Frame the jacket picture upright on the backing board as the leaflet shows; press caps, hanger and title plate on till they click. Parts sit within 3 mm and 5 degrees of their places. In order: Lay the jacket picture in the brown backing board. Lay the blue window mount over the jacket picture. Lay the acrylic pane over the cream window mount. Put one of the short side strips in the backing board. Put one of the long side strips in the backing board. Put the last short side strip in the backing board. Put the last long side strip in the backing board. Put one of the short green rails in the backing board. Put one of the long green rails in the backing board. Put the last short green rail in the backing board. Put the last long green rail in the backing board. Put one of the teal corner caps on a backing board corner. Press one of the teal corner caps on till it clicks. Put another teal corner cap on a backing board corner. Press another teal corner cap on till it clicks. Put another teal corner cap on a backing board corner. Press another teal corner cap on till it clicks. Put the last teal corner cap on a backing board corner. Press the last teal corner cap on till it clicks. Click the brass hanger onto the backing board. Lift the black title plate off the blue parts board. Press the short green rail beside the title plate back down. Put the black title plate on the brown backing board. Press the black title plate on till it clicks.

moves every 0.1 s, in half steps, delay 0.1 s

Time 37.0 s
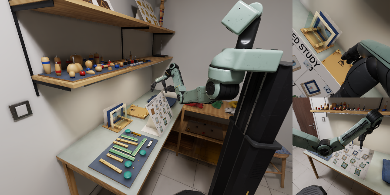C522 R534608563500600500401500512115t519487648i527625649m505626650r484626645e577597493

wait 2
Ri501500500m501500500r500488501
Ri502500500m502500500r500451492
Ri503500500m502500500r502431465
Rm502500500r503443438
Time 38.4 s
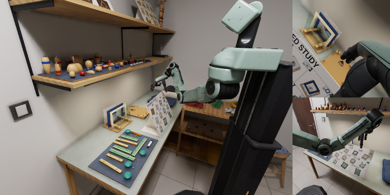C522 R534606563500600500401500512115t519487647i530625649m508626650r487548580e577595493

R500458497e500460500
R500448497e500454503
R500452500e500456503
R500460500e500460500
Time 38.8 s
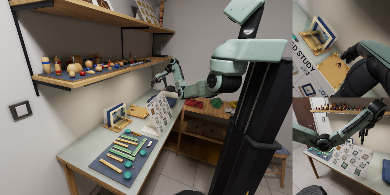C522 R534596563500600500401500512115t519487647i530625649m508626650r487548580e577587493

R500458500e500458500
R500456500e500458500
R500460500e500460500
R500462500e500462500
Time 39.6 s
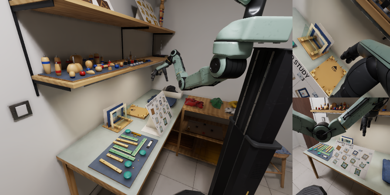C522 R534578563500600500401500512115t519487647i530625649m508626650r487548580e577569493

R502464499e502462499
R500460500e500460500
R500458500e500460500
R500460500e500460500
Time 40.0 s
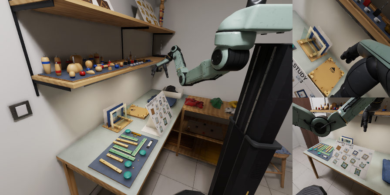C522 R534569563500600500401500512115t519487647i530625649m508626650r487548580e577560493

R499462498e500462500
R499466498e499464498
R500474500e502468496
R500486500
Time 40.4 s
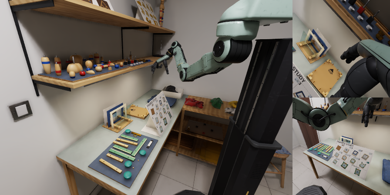C522 R534562563500600500401500512115t519487647i530625649m508626650r487548580e577552493

hold
hold
R500498500
hold
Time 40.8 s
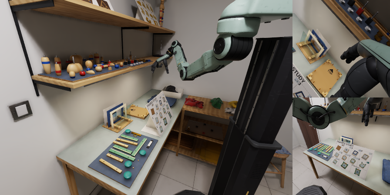C522 R534561563500600500401500512115t519487647i530625649m508626650r487548580e577549493

hold
B500500498
B500500491
B500500481
B500500472
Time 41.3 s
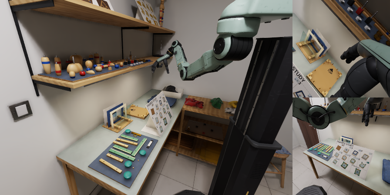C522 R535561563500600500401500513115t519487647i530625649m508626650r487548580e578549493

R504500502 B500500464
B500500456
R503498500 B500500449
B500500444
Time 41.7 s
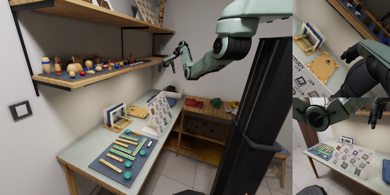C522 R553561571500600500403500523115t519487647i530625649m508626650r487548580e588549496

B500500440
B500500437
R503500500 B500500436
B500500437
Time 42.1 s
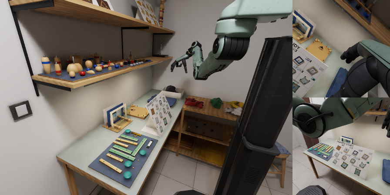C522 R585561579500600500409500541115t519487647i530625649m508626650r487548580e605549499

B500500439
R498498499 B500500442
B500500447
B500500453
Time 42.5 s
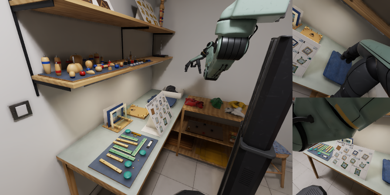C522 R620561580500600500418500557115t519487647i530625649m508626650r487548580e624549498

B500500460
R496500499 B500500468
B500500477
B500500487
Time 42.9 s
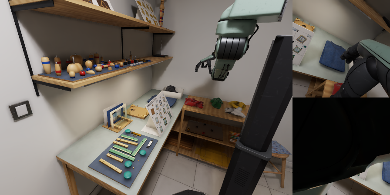C522 R642561578500600500426500567115t519487647i530625649m508626650r487548580e636549496

R496500501 B501500494
B506500493
B515500484
B525499473
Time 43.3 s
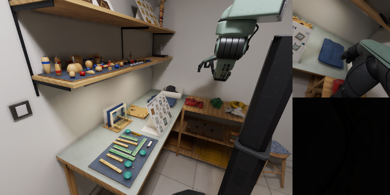C522 R647561577500600500428500570115t519487647i530625649m508626650r487548580e638549496

R499502506 B534499463
R499502504 B541498455
B547498448
R502500500 B552497444
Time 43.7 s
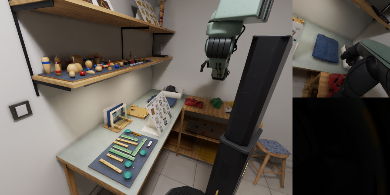C522 R656561583500600500436500577115t519487647i530625649m508626650r487548580e639549503

B555497440
B556497439
B555497440
B552497442
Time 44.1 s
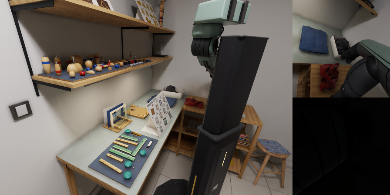C522 R672561589500600500451500587115t519487647i530625649m508626650r487548580e641549514

B548497446
B543498453
B537498462
R498498499 B528499470
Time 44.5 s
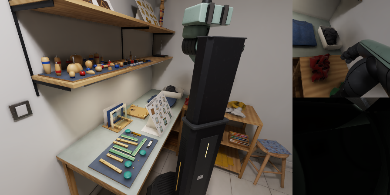C522 R689561593500600500467500594115t519487647i530625649m508626650r487548580e645549523

B519499480
R499498496 B510499489
R499498496
hold
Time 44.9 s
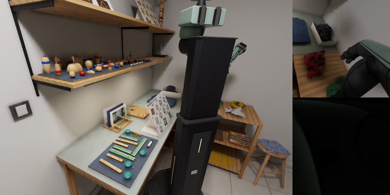C522 R695561594500600500473500596115t519487647i530625649m508626650r487548580e647549528

hold
hold
hold
R489506504t500502501i500495501m500498500 B500500500
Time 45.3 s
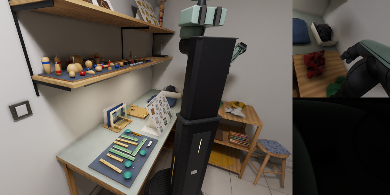C522 R695561594500600500473500596115t519487647i530625649m508626650r487548580e647549528

R476514503502500499500t500505501i500492501m500494500
R459522504t500508501i500490500m500491500
R448526508502498501500t500510501i500490500m500490500
R434534510504498501500t500509501i500491500m500490500
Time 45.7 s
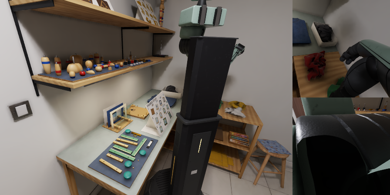C522 R690564595500600501473499596108t519491648i530616650m508620650r487548580e643555528

R422540511504498501500t500506500i500490500m500490500
R409542511504496501500t500504498i500490500m500490500
R399542510502494501500t500503498i500490500m500489500
R391542506502494501500t500506500i500490500m500489500
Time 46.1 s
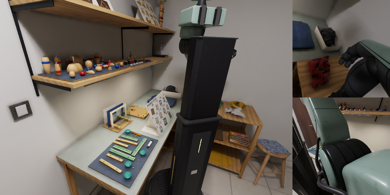C522 R673572597500600504471496596084t520502649i530603650m508606650r487548580e632568526

R387538506502494501500t500509500i500489500m500489500
R387536506502492501500t500511500i500489500m500490500
R388534503501490502500t500511500i500489500m500490500
R387530499501490502500t500511500i500495500m500489500
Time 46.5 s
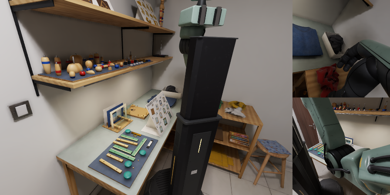C522 R648581598501600507467494594060t520511649i530589650m508592650r487548580e616582523

R386528495501490502500t500511500i500495500m500495500
R385526493499488502500t500511500m500495500
R384524492499486502500t500502500i500499500m500499500
R386522489499486502500t500503499i500497499m500496499r500500499
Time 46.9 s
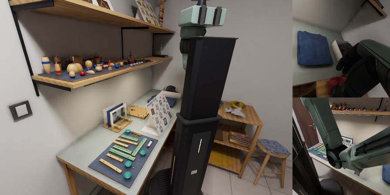C522 R623587597500600507459494591038t520525649i530581650m508583650r487548580e601590519

R386522485499486502500t500501500i501500500m500499500r499500500
R386522483497486503500t500505500r499500500
R387522480497486503500i500501500r500500501
R387522478498486501500t500505499i499498499m500498499r501500499
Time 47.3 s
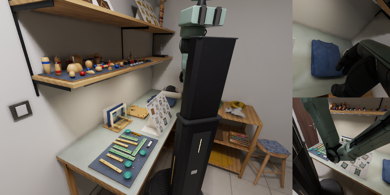C522 R597592594499600505450495586033t520528649i531581650m508581650r486548580e588596513

R386522476498486501500t500501500i499500500m501500500r501500500
R387524474499486502500t500501500i500501500m500501500
R389524471499486502500
R390526469499486502500
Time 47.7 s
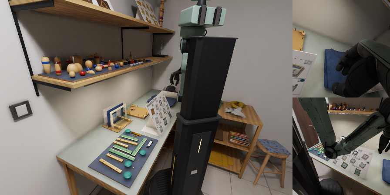C522 R572597588499600504441496581030t520531648i530580650m508580650r487548580e577600504

R390526469499488502500
R392528468499490502500
R391528466501488502500
R393530464501488502500
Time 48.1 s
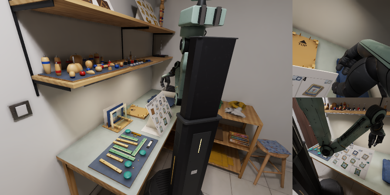C522 R547603581498600502434497575030t520532648i531581650m508581650r487548580e571602494

R392532462501490504500
R393532459501490504500
R393530459501490504500
R393530459502492506500
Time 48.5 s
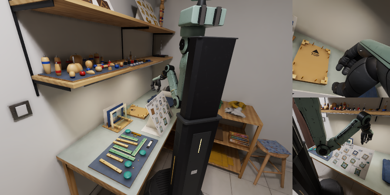C522 R524610572498600503428497569030t520532648i531581650m508581650r487548580e569603485

R393530459502492506500
R393530459502490506500
R393528459501490504500
R392526460501492504500
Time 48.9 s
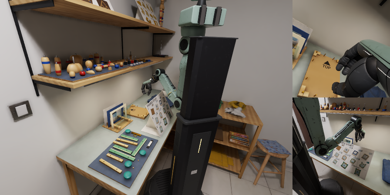C522 R500616562495600503424494564030t520532648i531581650m508581650r487548580e569603482

R390524463501492504500
R390524463501492504500
R388522463501492504500
R388520463501492502500
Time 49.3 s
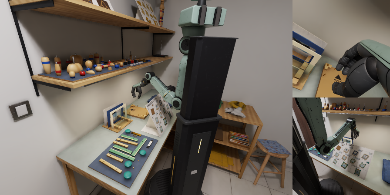C522 R476622553495600504420493560030t520532648i531581650m508581650r487548580e565603485

R387518466499492502500
R390518469498492501500
R396516473500492500500
R403512477500494500500
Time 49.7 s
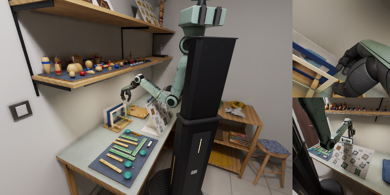C522 R452626545495600503416494555030t520532648i531581650m508581650r487548580e553601490

R413510483498494501500
R423510488
R433510491501496502500
R444508496
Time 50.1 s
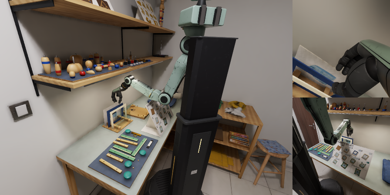C522 R433629540496600502414495551030t520532648i531581650m508581650r487548580e539597494

R454506501
R466506504500498500500
R476504505
R489502505
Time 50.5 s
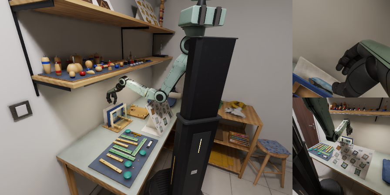C522 R422631539496600503413495549030t520532648i531581650m508581650r487548580e531594496

hold
hold
hold
R499510498t500502500i500498500m500497500
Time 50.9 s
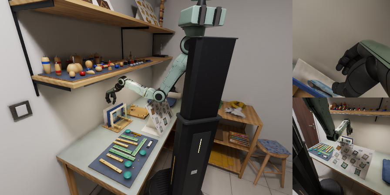C522 R421631540496600503413495549030t520532648i531581650m508581650r487548580e530593496

R499522496499502502500t500504500i500496500m500495500
R499530498
R500532500t499503500i500496500m500495500
R500528500t499503500i500496500m500495500
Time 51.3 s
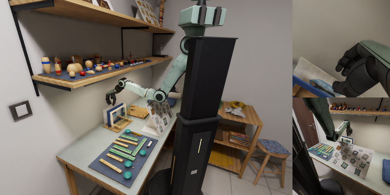C522 R420635539495600502413494550023t520535648i531578650m508577650r487548580e531594496

R500520500t500503500i500496500m500495500
R500512500t500503500i500496500m500495500
R500506500t500503500i500496500m500495500
Rt500503500i500496500m500495500
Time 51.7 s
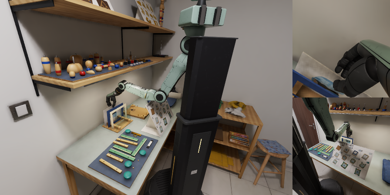C522 R420640539495600502413494550014t520539648i531573650m508571650r487548580e532594495

Rt500504500i500496500m500495500
Rt500504500i500496500m500495500
Rt500504500i500495500m500496500
Rt500504500i500495500
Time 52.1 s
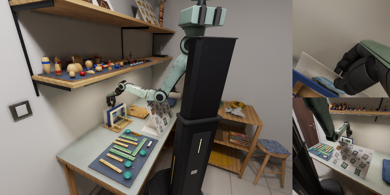C522 R420640539495600502413494550004t520543648i531568650m508564650r487548580e532594495

Rt500499500i500495500m500500499
Rt500505498i500499499m500496498r500500499
Rt501511496i499498498m500494497r500500496
R500498500t501516495i498496498m499492497
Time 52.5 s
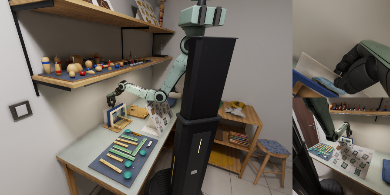C522 R420640539495600502413494550001t520543649i531563650m508563650r487548580e532594495

R500486500499500498500r500500496
R500470500t501513496i499495498m499492496r500500497
R500452500501500502500r500500497
R504440499504500505500r500500497
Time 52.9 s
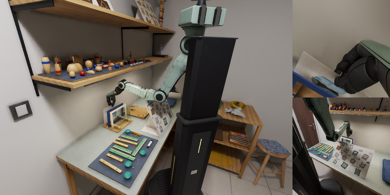C522 R420637539495600502413495550000t519546648i530563649m508563650r487549574e531594496

R513428494512500519500r500501497
R523418487521500533500r500501497
R541416477523500541500
R553416469524500543500r499501498
